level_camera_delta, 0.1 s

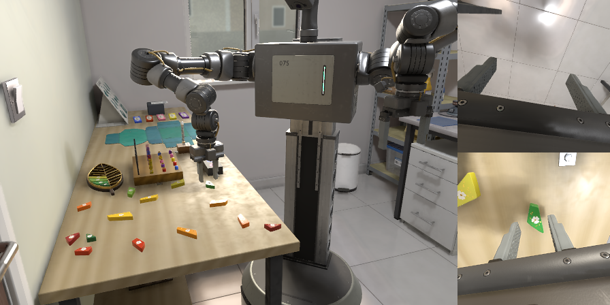R -86 477 1115, 0 100 0, 90 0 43, 44. L 444 277 848, 0 100 0, 96 0 28, 110. Base. Camera 515, -1 33 94, 100 3 0

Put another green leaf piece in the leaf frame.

R500508500500499500500 L500500500 B500500500
